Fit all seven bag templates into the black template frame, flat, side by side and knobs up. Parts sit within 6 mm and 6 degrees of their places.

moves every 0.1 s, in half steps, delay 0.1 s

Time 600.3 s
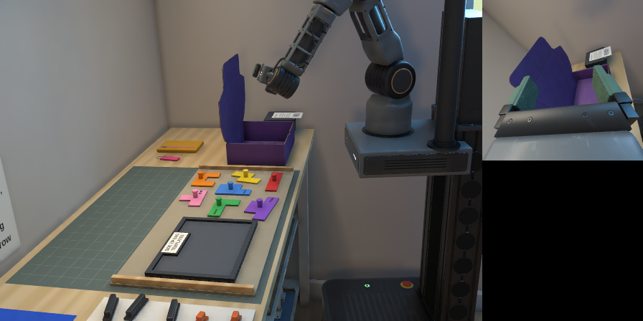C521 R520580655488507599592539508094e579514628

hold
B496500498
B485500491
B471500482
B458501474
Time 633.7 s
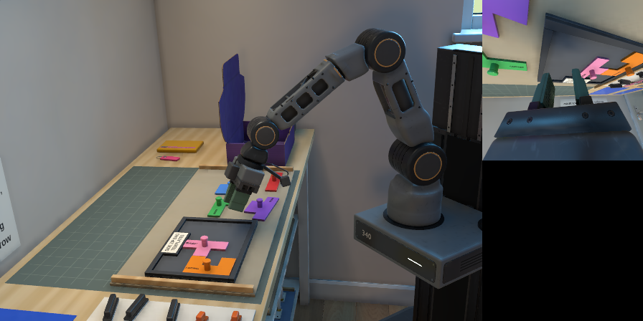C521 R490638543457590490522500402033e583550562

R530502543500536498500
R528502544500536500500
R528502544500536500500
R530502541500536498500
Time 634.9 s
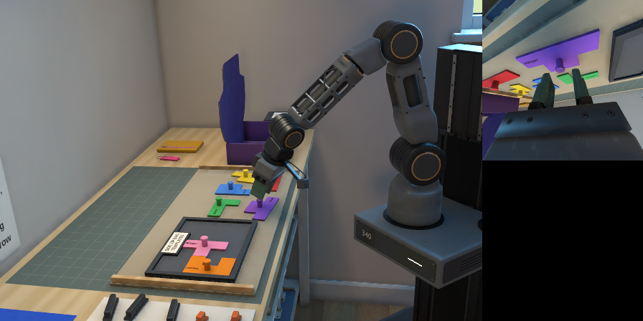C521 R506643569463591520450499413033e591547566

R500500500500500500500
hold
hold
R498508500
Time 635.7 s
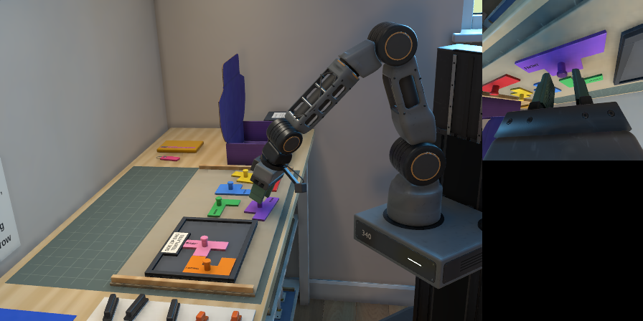C521 R504647570464591520450500413033e587549565

R494514503
hold
hold
R500500500
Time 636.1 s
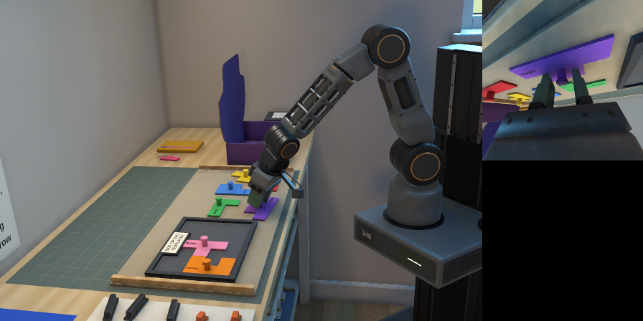C521 R503649570464591520450499414033e585549565

hold
R500500500500500500472
hold
hold
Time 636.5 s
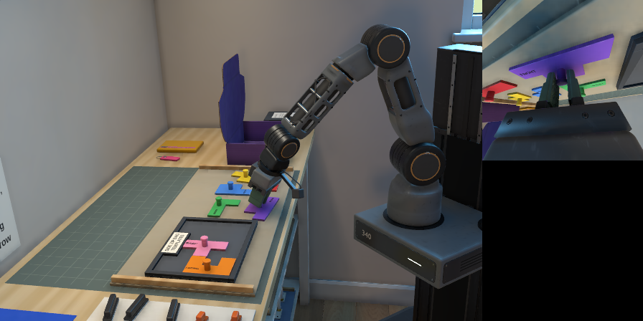C521 R503650570464591520450499414017e585549565

hold
hold
R500484498500498500500
R497470496500496500500
R487460486500484500500
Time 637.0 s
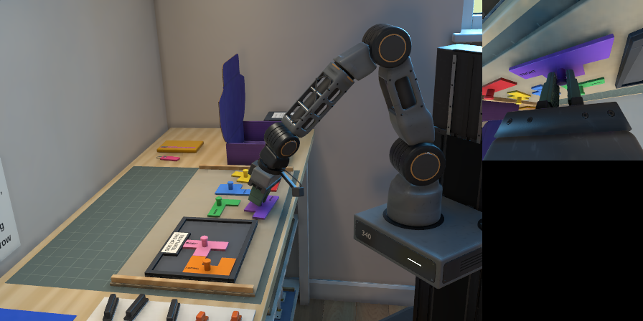C521 R503646570464591520451499413016e587549566

R477458476500470500500
R473468472500464500500
R472478470500462500500
R472486468500462500500
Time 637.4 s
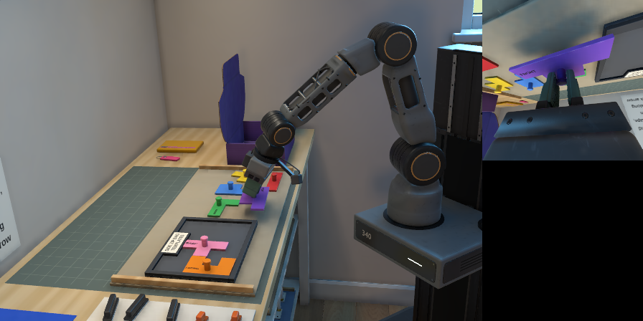C521 R498639564460591510475500403016e588548565

R472490468500462500500
R472492468500462500500
R472494468500462500500
R474496470500462502500
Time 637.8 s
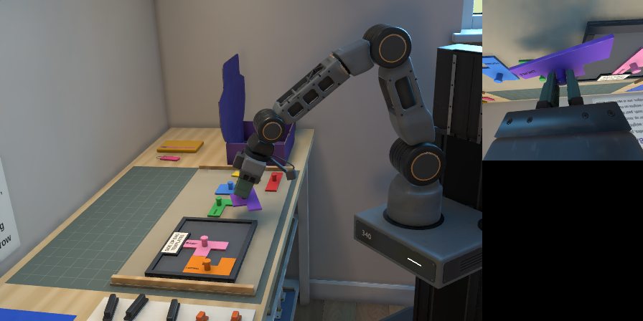C521 R492637557459591499503500400016e585549565

R474498470500462500500
R474498468498462500500
R474498468498462500500
R474500470500462500500
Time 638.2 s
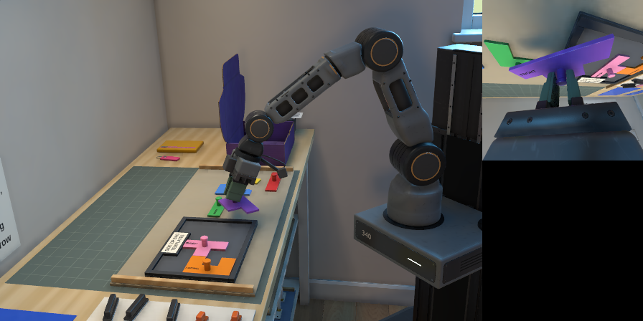C521 R486637550460591487531500405016e579551564

R474500470500462500500
R474502468500462500500
R476502470500462500500
R476502470500462500500
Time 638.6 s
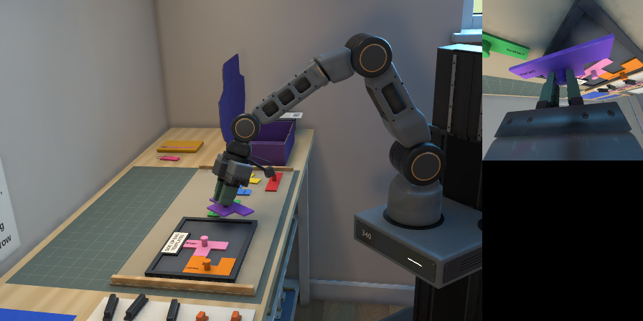C521 R480637544466591476557500418016e572555563

R476504470500462502500
R476506470500462502500
R474508470500462500500
R474510470500462500500
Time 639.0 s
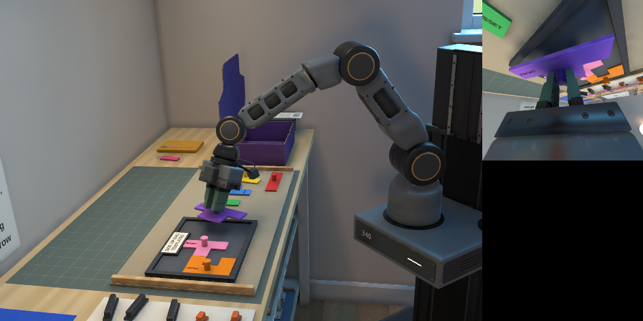C521 R475638537474591468578501438016e565560562

R476514470500462500500
R481520475500468500500
R484524480498476500500
R490522488500484500500
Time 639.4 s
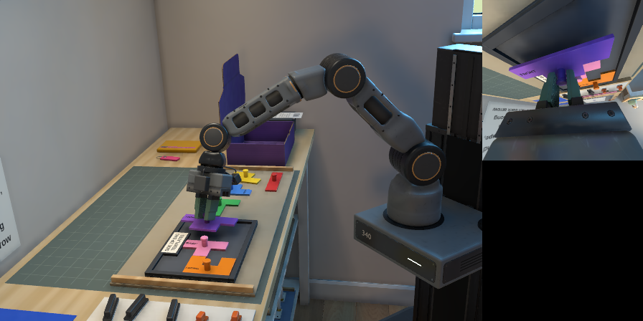C521 R470642531482591462591501459016e557566560

R495516497
R500508500
hold
hold
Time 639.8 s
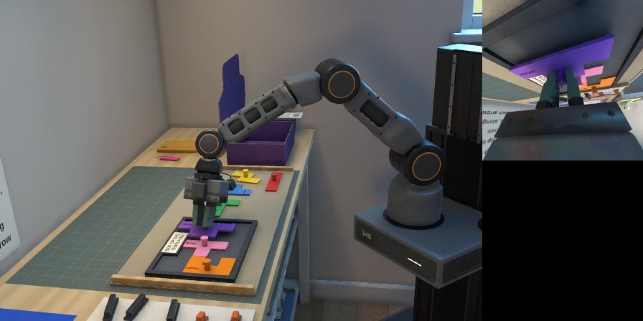C521 R470645531483591462592501462016e555567560

hold
R500502500
R500506500
R500510500
R498510500
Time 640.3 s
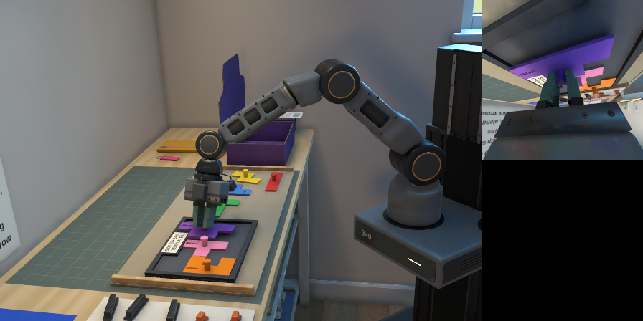C521 R470646531483591462592501461016e555568560

R498508498
R498506498
hold
hold
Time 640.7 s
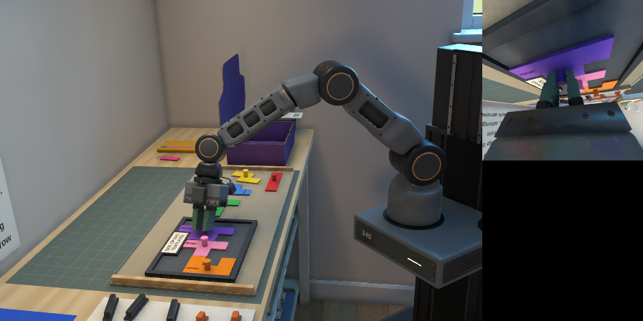C521 R469647530483591462592501461016e554569560

hold
R500500500498498500510
hold
R500500500500500500500
hold
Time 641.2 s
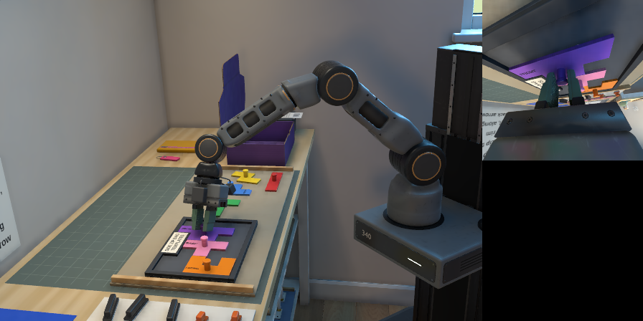C521 R469648530483591461593501462026e554569560

hold
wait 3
R500486502500502500500
R505472507500506500500
R515466526500518500500
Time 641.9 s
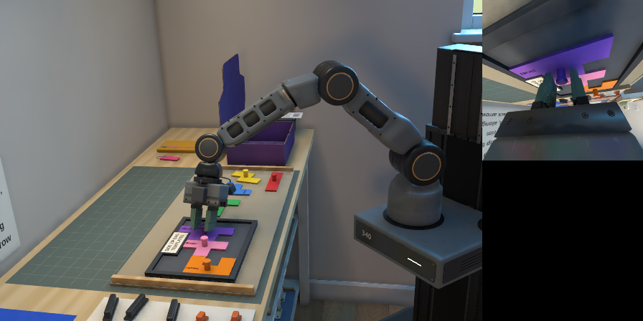C521 R469646531483591462592501461026e556567560

R526466544500530500507
R532474553500534500500
R532484555500536500500
R532490555500538498500
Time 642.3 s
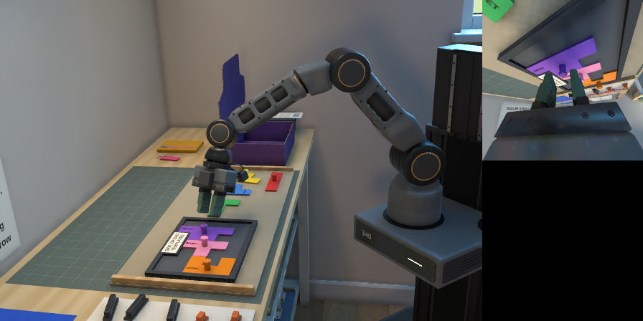C521 R475639540475591466581501442029e566559564

R532492553500536498500
R532496553502536500500
R532496555502536500500
R533496557500536500500
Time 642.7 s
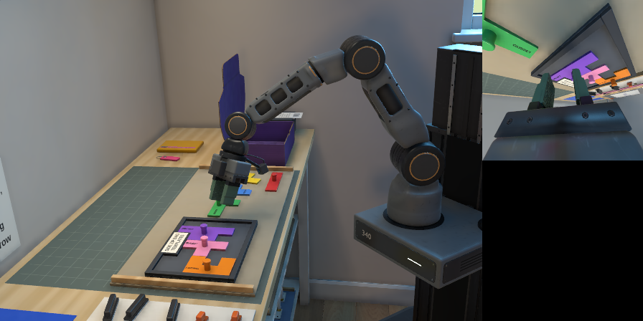C521 R482638552467591475561501421033e575553567

R532498555500536500500
R532500555502536500500
R534500553502536500500
R534500555500538498500
